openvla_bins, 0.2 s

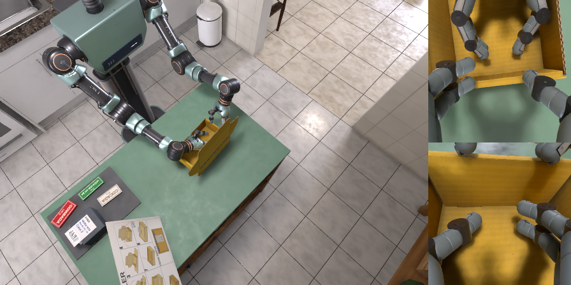R -20 -33 1346, 66 -31 68, 71 55 -44, 36, tips 0 -28 144, 12 26 146, -12 26 146. L 9 -87 1303, -25 67 70, -65 -65 39, 50, tips 0 33 146, 12 -33 146, -12 -34 147. Base. Camera 1251, -1 -41 -91

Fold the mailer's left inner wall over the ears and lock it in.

106 141 98 128 129 128 101 128 128 128 128 128 128 128 128 128 131 123 129 111 115 126 100 128 128 128 128 128 128 128 128 128 128 128 128
